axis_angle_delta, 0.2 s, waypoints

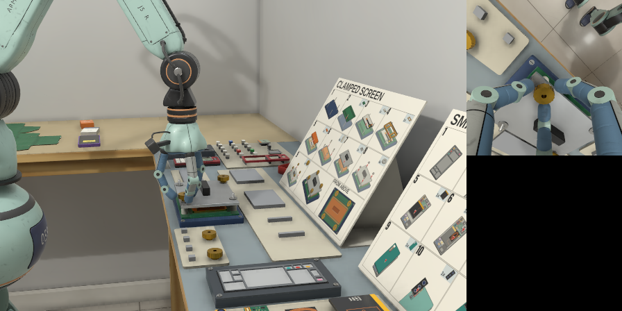R 361 -72 60, 0 -1 -100, -24 97 -1, 31, tips 0 -23 147, 20 12 147, -20 12 147. Base. Camera 250 -1191 410, 18 95 -24, 98 -19 -1

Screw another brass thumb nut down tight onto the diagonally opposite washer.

position: 0.0 0.0 0.0; rotation: 0.00 0.02 1.00 29.4; gripper: 2.1; thumb: 0.0 0.5 0.0; index: -0.4 -0.2 0.0; middle: 0.5 -0.3 0.0
base: 0.0 0.0 0.0
